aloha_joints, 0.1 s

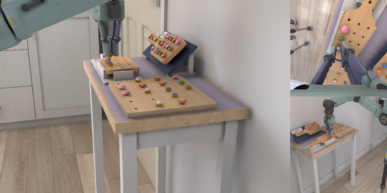R joints 6 110 -86 102 -70 90 -17, 555 359 76, 0 -1 -100, 91 40 -1, 13. Torso joints 545. Camera 412 -730 317, 21 92 -34, 97 -23 0
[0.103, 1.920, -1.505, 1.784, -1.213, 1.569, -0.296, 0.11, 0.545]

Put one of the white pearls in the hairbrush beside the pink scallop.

[-0.036, 1.914, -1.543, 1.655, -1.230, 1.572, -0.292, 0.00, 0.545]
